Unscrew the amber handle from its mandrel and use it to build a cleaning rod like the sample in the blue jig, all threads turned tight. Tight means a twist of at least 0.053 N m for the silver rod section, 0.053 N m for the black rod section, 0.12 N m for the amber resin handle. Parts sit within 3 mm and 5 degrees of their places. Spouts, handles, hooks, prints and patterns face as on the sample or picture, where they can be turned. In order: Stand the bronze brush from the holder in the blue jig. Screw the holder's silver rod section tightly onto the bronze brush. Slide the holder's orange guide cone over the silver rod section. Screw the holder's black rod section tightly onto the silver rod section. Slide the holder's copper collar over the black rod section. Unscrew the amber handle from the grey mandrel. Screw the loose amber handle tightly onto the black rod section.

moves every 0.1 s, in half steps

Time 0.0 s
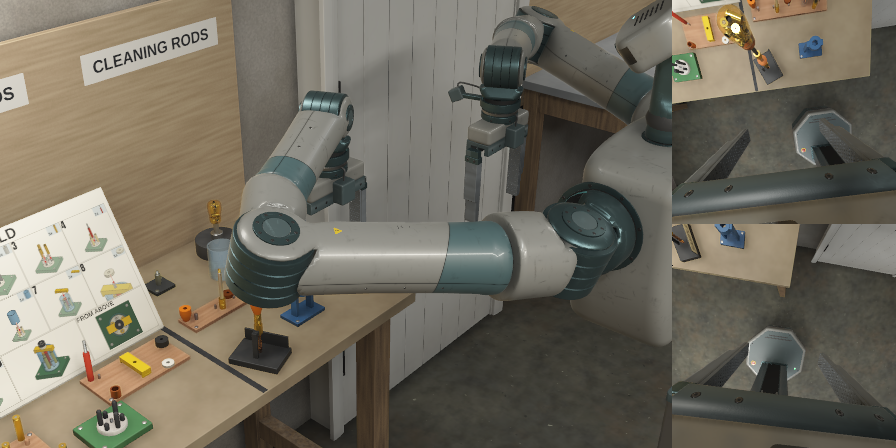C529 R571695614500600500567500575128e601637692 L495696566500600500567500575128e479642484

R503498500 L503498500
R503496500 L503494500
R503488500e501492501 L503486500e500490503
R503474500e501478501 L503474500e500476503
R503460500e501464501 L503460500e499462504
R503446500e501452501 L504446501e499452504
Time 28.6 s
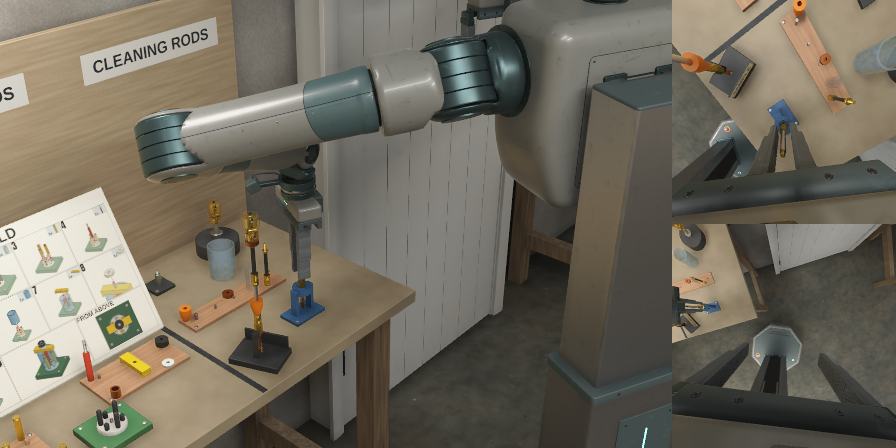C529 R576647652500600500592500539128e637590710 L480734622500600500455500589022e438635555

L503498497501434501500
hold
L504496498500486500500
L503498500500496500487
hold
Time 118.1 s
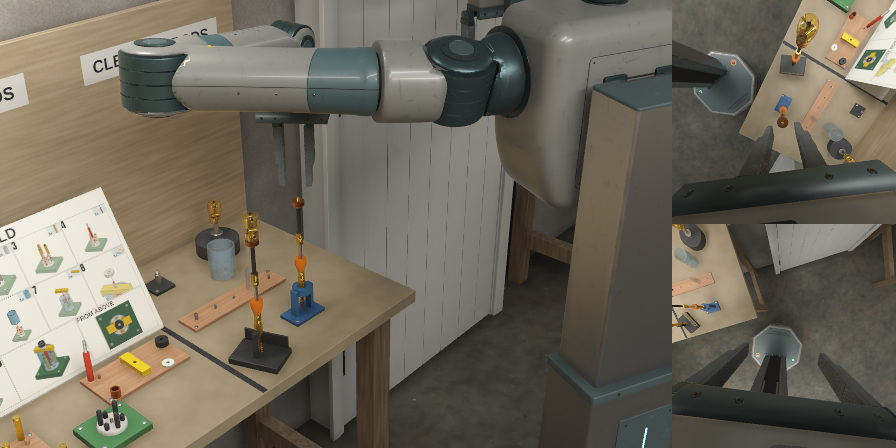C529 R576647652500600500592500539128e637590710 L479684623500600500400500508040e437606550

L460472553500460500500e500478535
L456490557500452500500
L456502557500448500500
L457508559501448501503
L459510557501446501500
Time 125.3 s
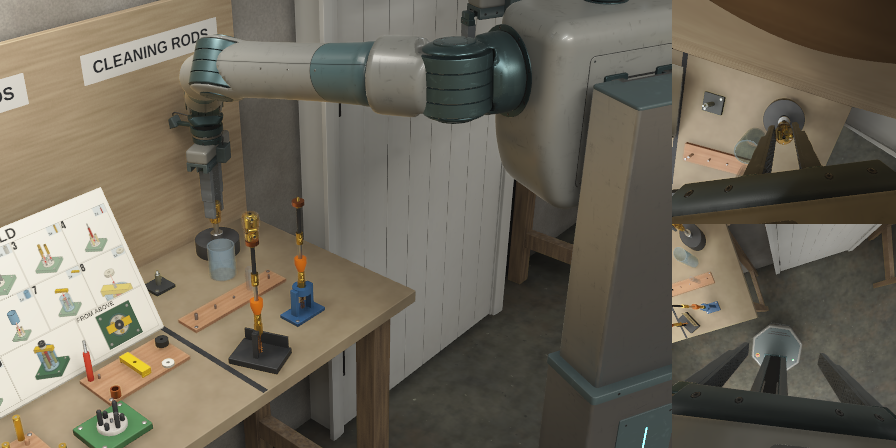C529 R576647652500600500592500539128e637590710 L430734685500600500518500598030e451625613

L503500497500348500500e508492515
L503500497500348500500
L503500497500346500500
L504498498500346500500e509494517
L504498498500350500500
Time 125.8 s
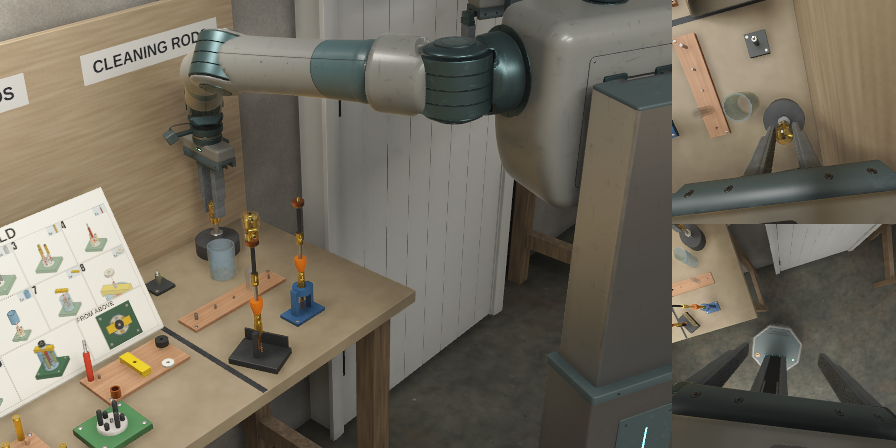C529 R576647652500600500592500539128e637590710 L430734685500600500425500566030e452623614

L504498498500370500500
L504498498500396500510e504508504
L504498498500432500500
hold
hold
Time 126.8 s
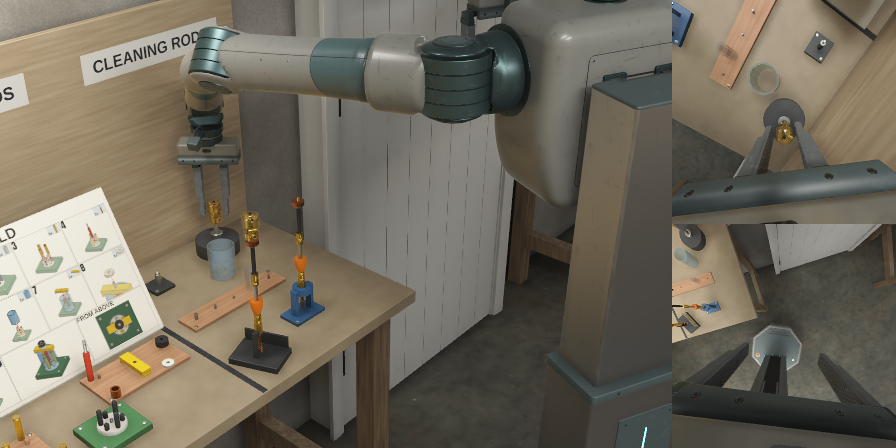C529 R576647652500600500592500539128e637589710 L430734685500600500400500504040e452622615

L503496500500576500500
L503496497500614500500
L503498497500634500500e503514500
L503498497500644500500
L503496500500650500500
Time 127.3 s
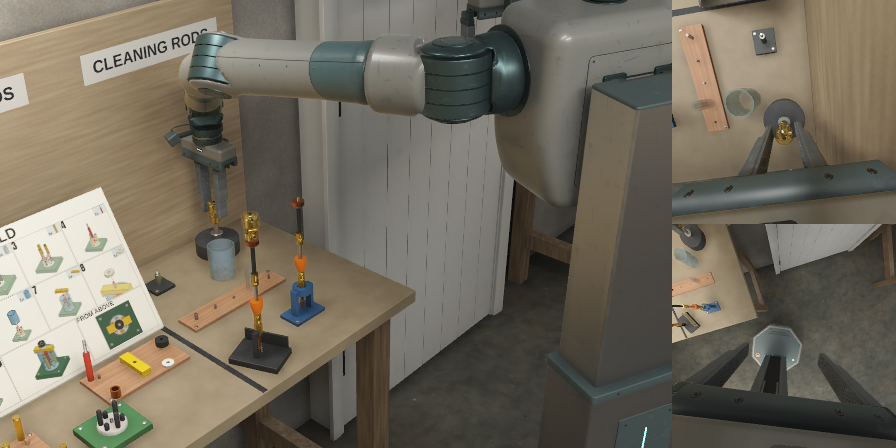C529 R576647652500600500592500539128e637590710 L430734685500600500433500574040e451624613

L503496500500652500500e503518503
L503496500500652500500
L504498498500652500500e504512504
L504498498500652500500
L503496497500654500500
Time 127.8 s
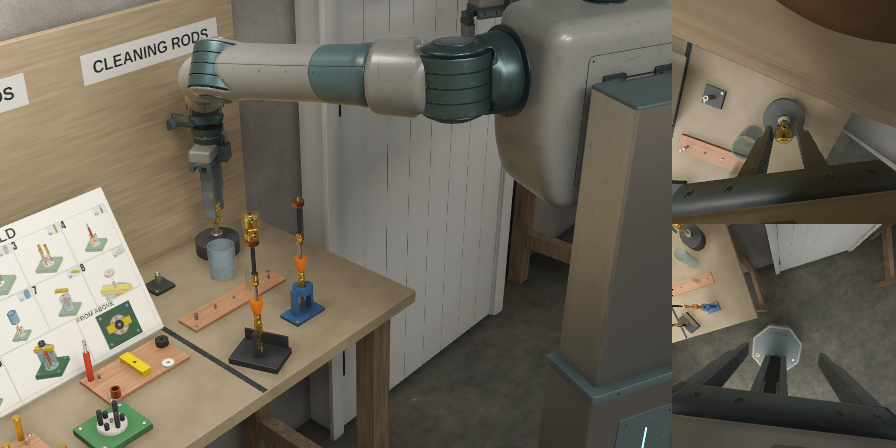C529 R576647652500600500592500539128e637590710 L430734685500600500520500598040e451626612

L503496497500654500500e503514503
L501496499500652500500
L503498500500652500500
L503498500500652500500e506512505
L504498498500654500500
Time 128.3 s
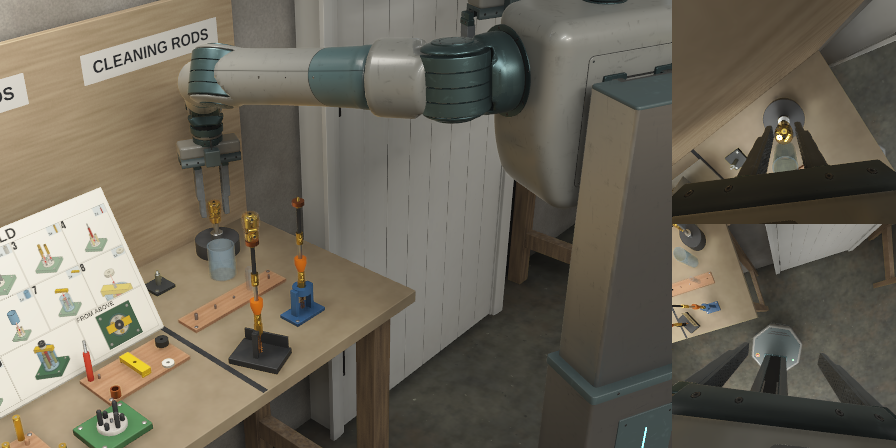C529 R576647652500600500592500539128e637590710 L430734685500600500597500522040e451628611

L503496500500654500500
L504496498500654500500e504512504
L503496497500652500500
L503496497501648501500
L501498499501630501500e505506507
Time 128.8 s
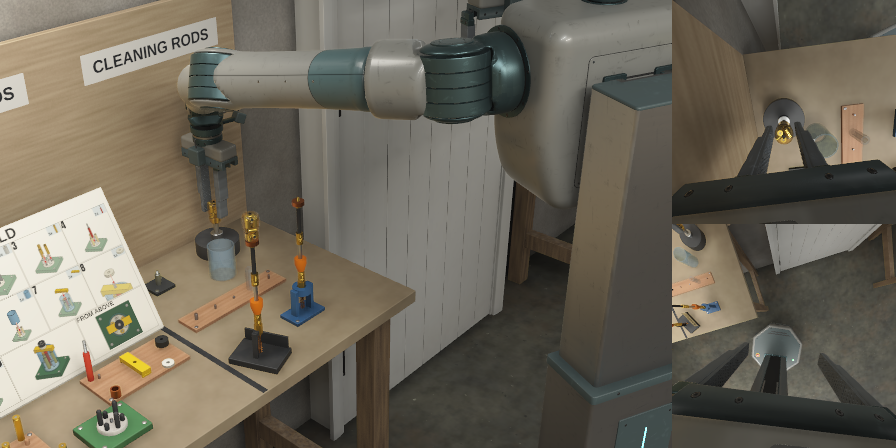C529 R576647652500600500592500539128e637590710 L430734685500600500569500428040e450629610

L503498500500604500500
L503496500500566500500
hold
hold
L504496498500504500485
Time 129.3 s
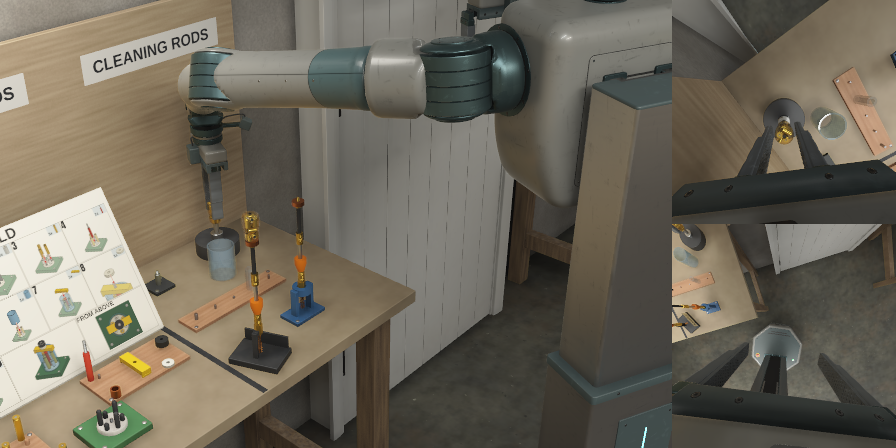C529 R576647652500600500592500539128e637590710 L430734685500600500538500407040e450629610

hold
hold
hold
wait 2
L503496500500462500500
L503496500500422500500
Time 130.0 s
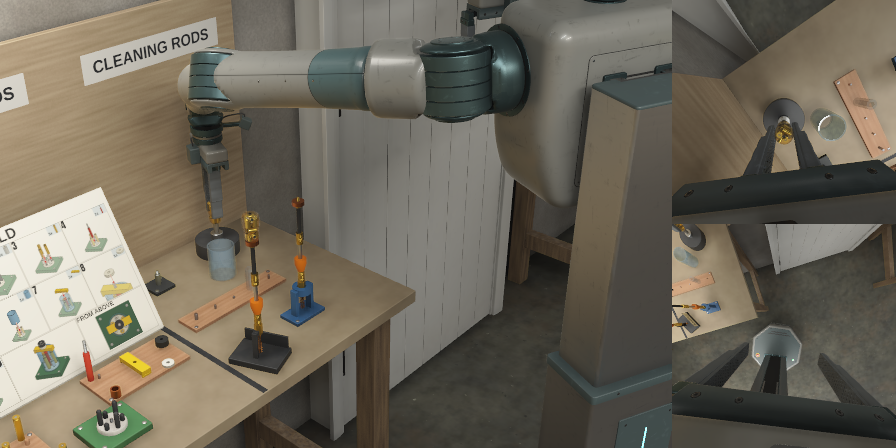C529 R576647652500600500592500539128e637590710 L430734685500600500546500411030e450629610

L503496500501384501500
L503496500500364500500e506498511
L503496500500354500500
L503496500500350500500
L503496500500348500500e506498511
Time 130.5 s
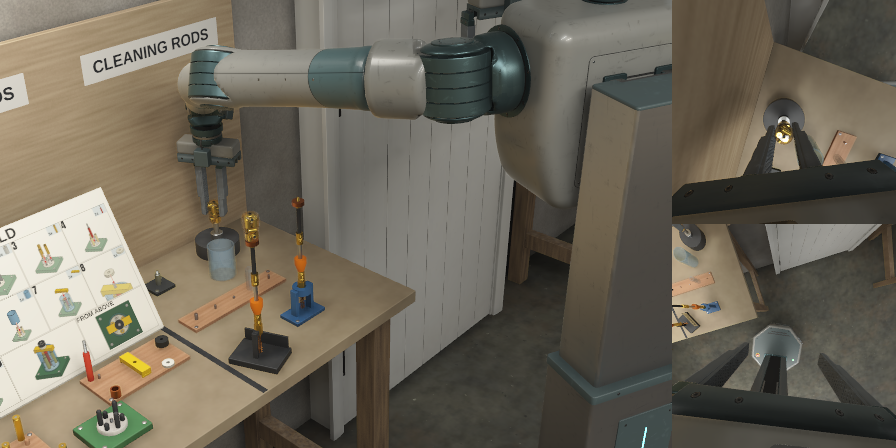C529 R576647652500600500592500539128e637590710 L430734685500600500599500484030e450629611

L503496500500348500500
L503496500500348500500e508492515
L504496498500348500500
L504496498500346500500
L504496498500346500500
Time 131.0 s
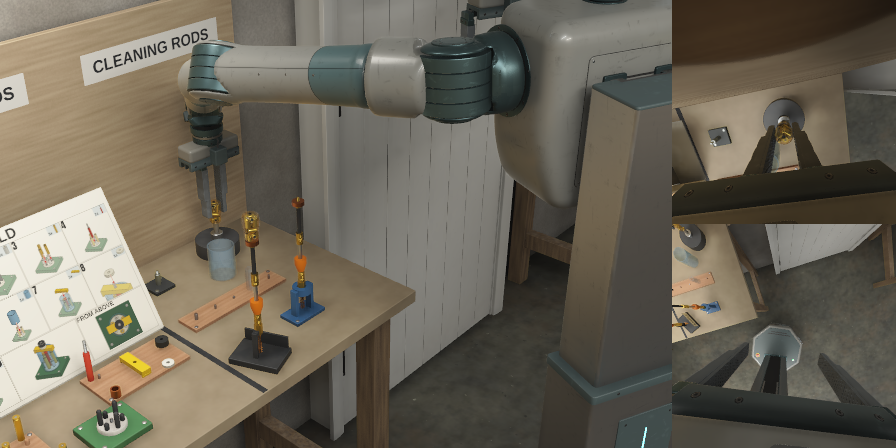C529 R576647652500600500592500539128e637590710 L430734685500600500564500577030e451627612

L504496498500346500500e506498514
L504496498500348500500
L504496498500348500500e508494515
L503496500500348500500
L503496500500346500500e509496517
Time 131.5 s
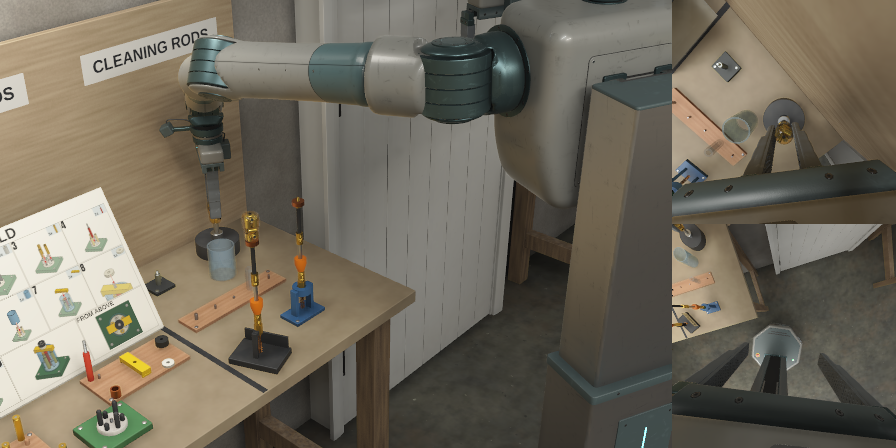C529 R576647652500600500592500539128e637590710 L430734685500600500476500597030e451625612

L503496500500346500500
L503496500500346500500e509496517
L503496500500352500500
L503496500500370500500
L503496500500396500510e509496517
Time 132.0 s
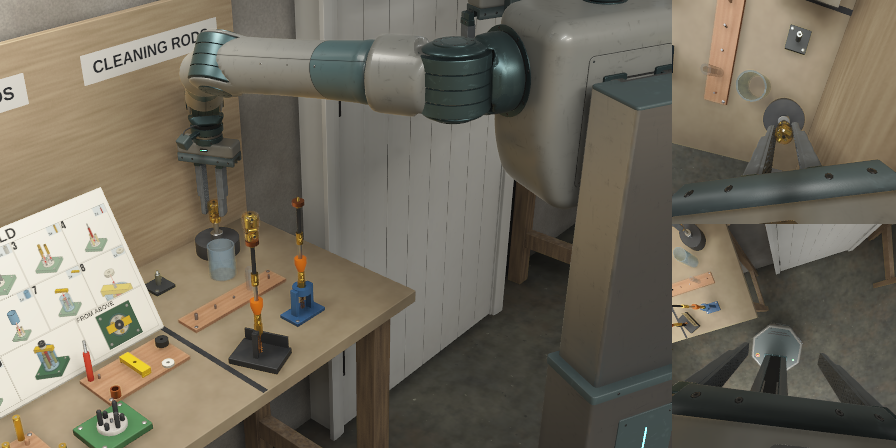C529 R576647652500600500592500539128e637590710 L430734685500600500403500523030e451623614

L503496500500434500500
hold
L503498497500486500500
hold
hold
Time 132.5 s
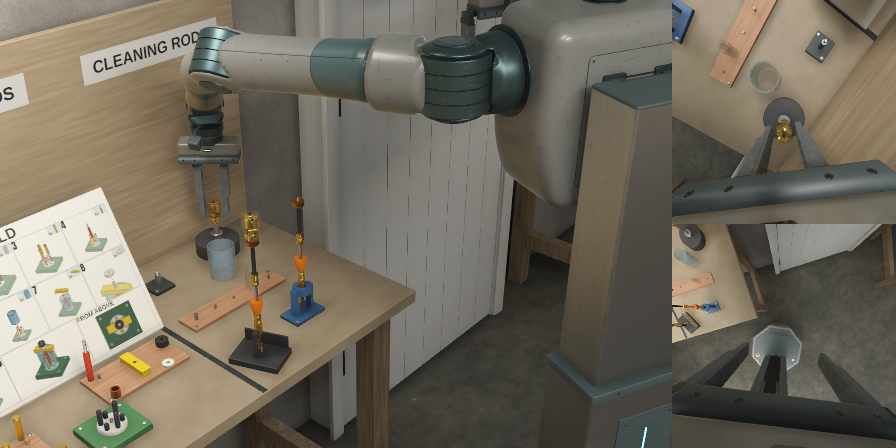C529 R576647652500600500592500539128e637590710 L430734686500600500400500502040e452622615

hold
L503496497
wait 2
L503496497500540500500
L503496497500582500500
L503498497500620500500e503516500
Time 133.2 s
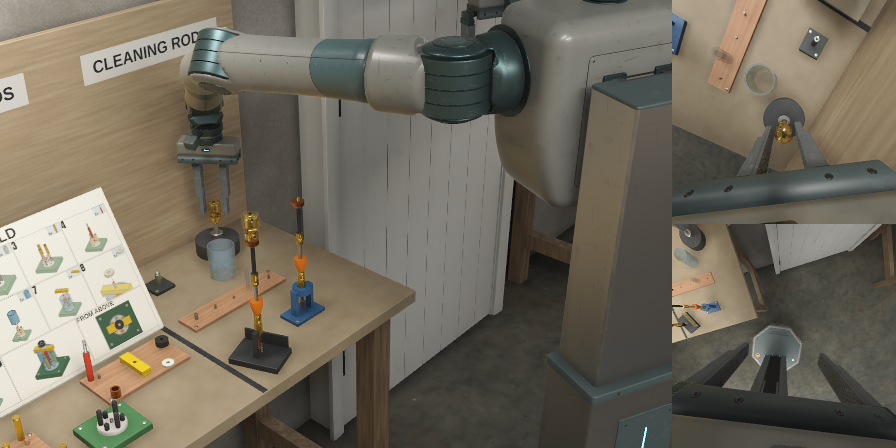C529 R576647652500600500592500539128e637590710 L430734685500600500402500518040e452623614

L503498497500638500500
L503498500500648500500
L503496500500652500500e504516501
L504496498500652500500
L504496498500652500500
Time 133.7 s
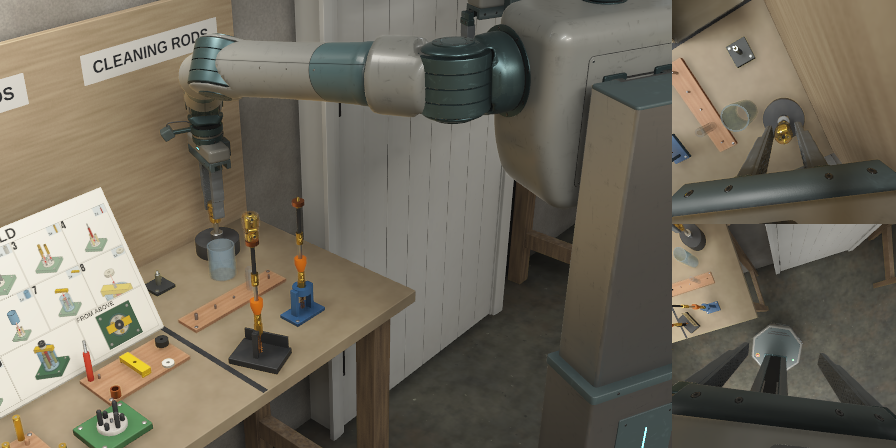C529 R576647652500600500592500539128e637590710 L430734685500600500461500592040e451625613

L503498497500652500500e504514504
L503498497500652500500
L501496499501652501500
L504496498500654500500e504512504
L503496497500654500500
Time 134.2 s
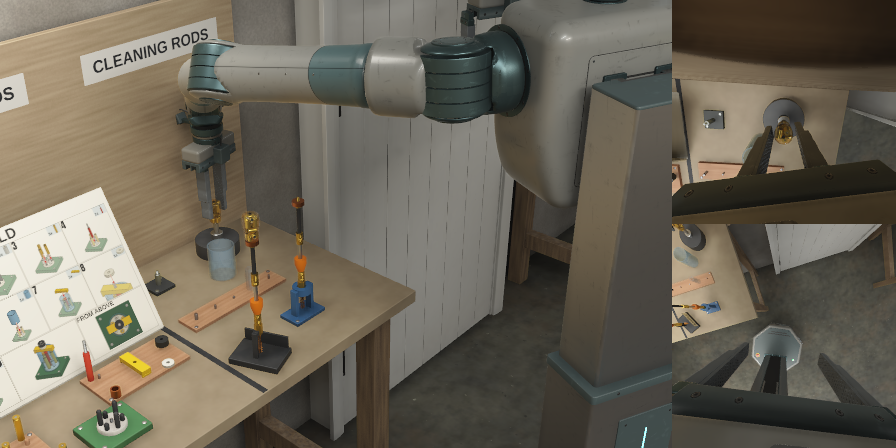C529 R576647652500600500592500539128e637590710 L430734685500600500559500581040e451627612

L504498498500654500500
L503498500500652500500e506514503
L501498499500652500500
L501496499501652501500e503510506
L503496497501652501500
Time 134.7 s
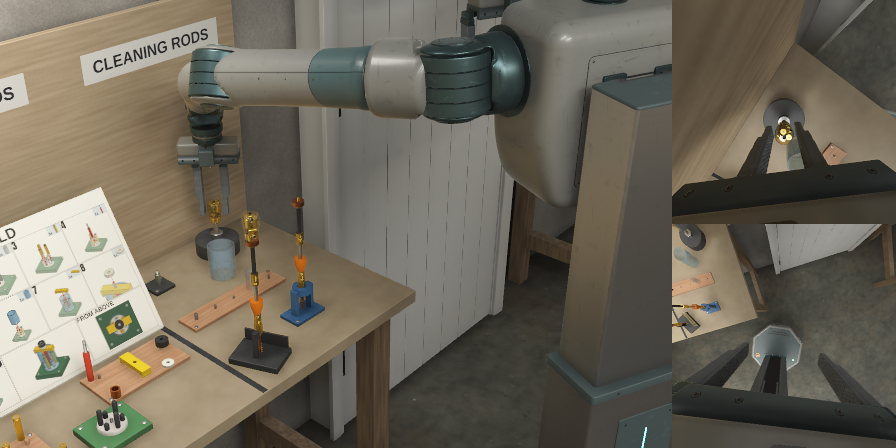C529 R576647652500600500592500539128e637590710 L430734685500600500599500489040e450628611

L504496498501654501500
L504496498500650500500e506508505
L504498498499630501500
L503496500500604500500
L503496500500566500500
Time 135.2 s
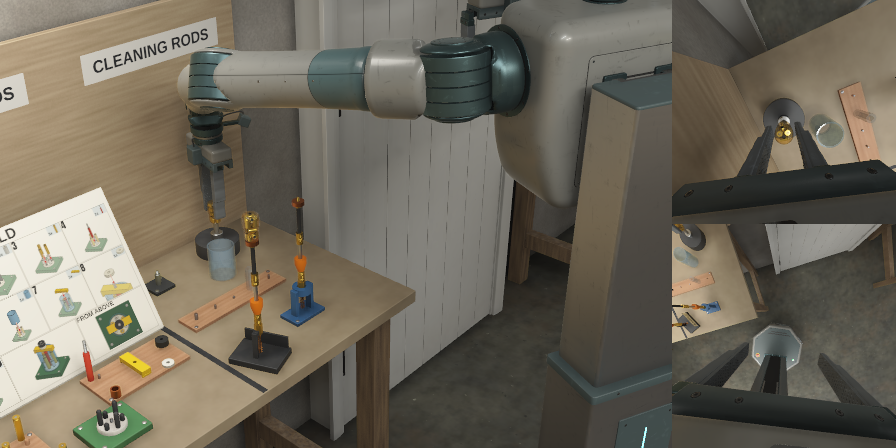C529 R576647652500600500592500539128e637590710 L430734685500600500550500413040e450629610

hold
hold
L503496497500504500485
hold
hold
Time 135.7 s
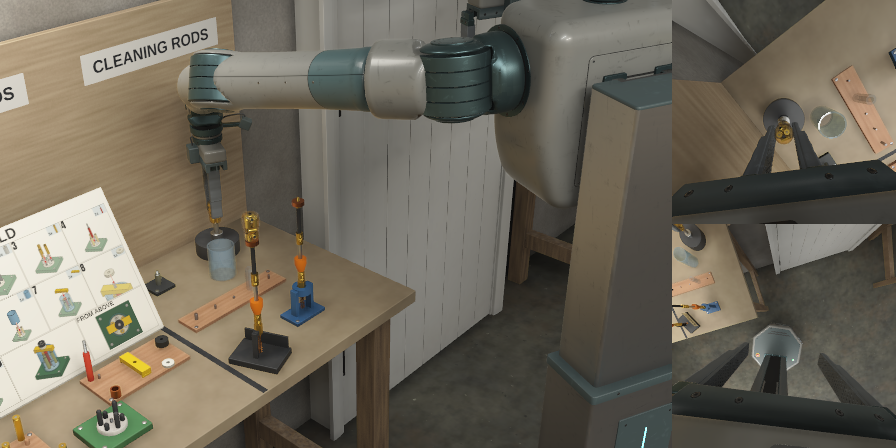C529 R576647652500600500592500539128e637590710 L430734685500600500536500407030e450630610

hold
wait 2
L503498500501458501500
L503496500501416501500e505498510
L503496500500378500500
L503496500500360500500
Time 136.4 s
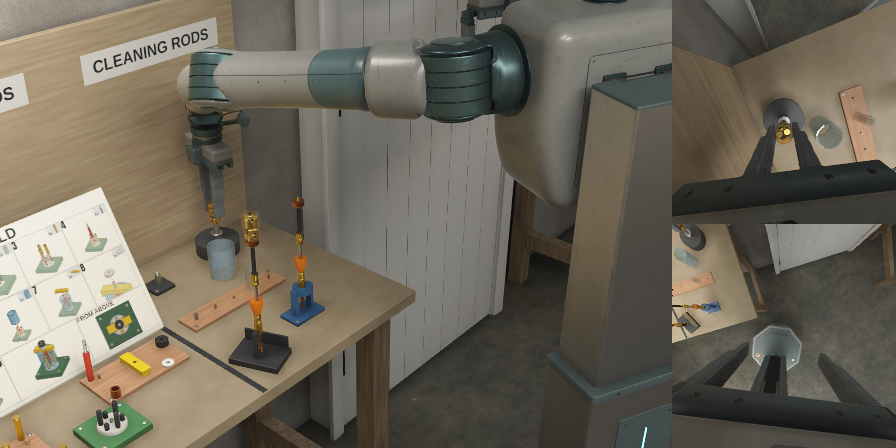C529 R576647652500600500592500539128e637590710 L430734685500600500565500424030e450629610

L503496500499352501500e508500510
L503496500499350501500e509496514
L503496500500348500500
L504498498500348500500e506496514
L504498498500346500500
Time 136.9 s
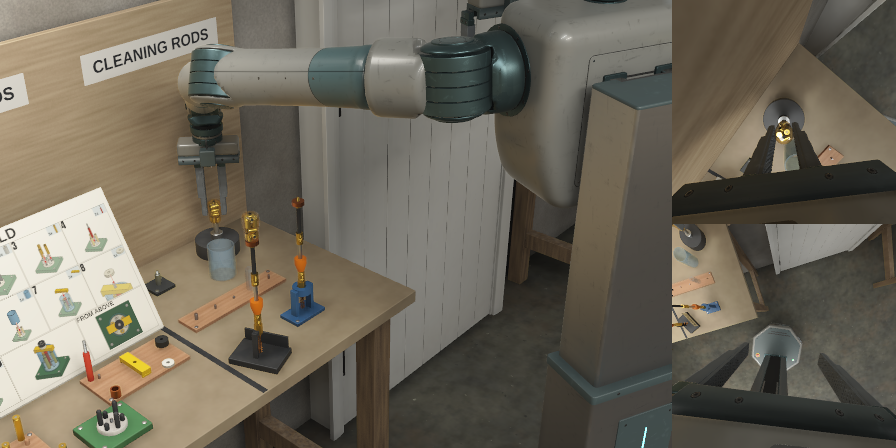C529 R576647652500600500592500539128e637590710 L430734685500600500599500516030e451628611

L504496498500346500500
L504496498500346500500e506494514
L504496498500348500500
L504496498500348500500
L504498498500348500500
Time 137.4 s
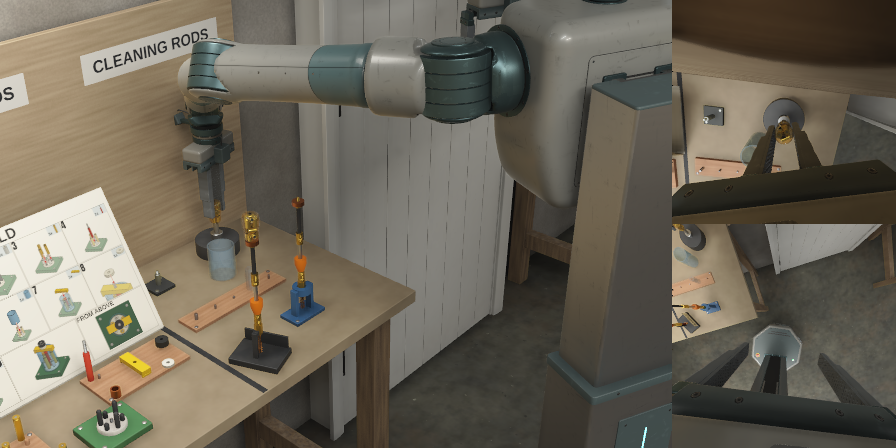C529 R576647652500600500592500539128e637590710 L430734685500600500545500589030e451626612

L504498498500346500500e508496515
L504496498500346500500
L504498498500346500500
L504498498500348500500e508498515
L504498498500348500500
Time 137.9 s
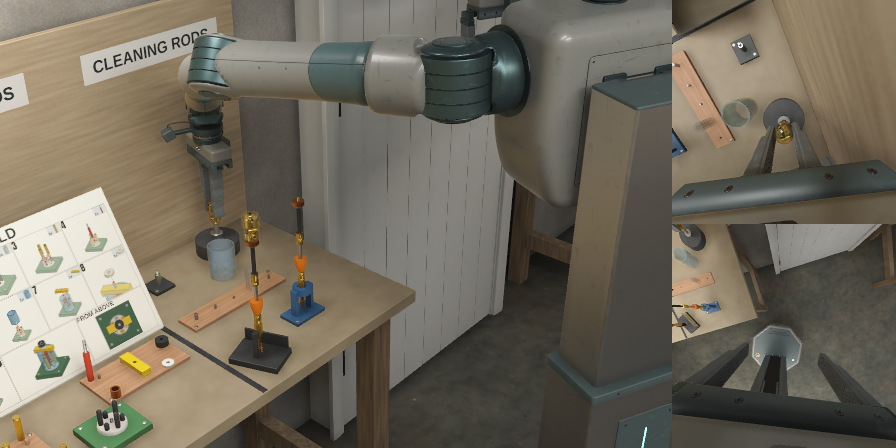C529 R576647652500600500592500539128e637590710 L430734685500600500437500578030e451624613

L504498498500352500500e509494517
L504498498500370500500
L504496498500396500510
L504498498500434500500
L501496499500464500500
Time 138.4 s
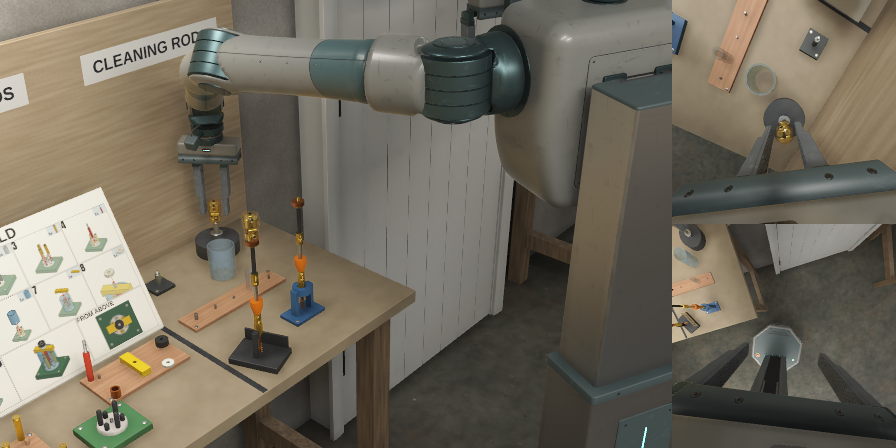C529 R576647652500600500592500539128e637590710 L430734685500600500401500511040e451622614

L501496499
hold
hold
hold
L503498497500542500500
